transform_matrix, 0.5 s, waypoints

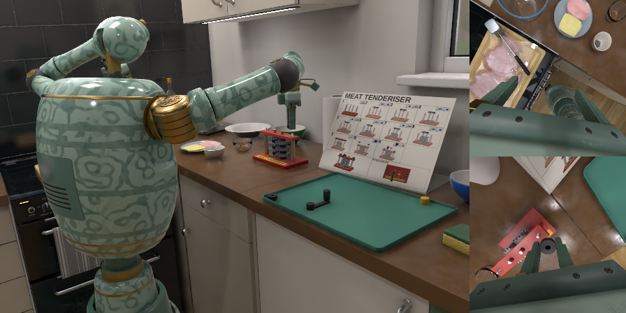R 595 -253 160, -1 1 -100, -74 -67 0, 29. L 336 331 284, 29 0 -96, 0 -100 0, 110. Base. Camera -596 -968 446, 74 61 -27, 62 -78 -6
right matrix: 0.674 -0.739 -0.006 0.595 -0.739 -0.674 0.006 -0.253 -0.008 0.001 -1.000 0.160; gripper: 0.029
left matrix: 0.956 0.000 0.294 0.336 0.000 -1.000 0.000 0.331 0.294 0.000 -0.956 0.284; gripper: 0.110
base: 0.000 0.000 0.000

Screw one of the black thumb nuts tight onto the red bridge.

right matrix: 0.728 -0.685 -0.002 0.615 -0.685 -0.728 -0.001 -0.245 -0.001 0.002 -1.000 0.151; gripper: 0.019
left matrix: 0.960 0.000 0.281 0.336 0.000 -1.000 -0.001 0.330 0.281 0.001 -0.960 0.283
base: 0.000 0.001 0.000
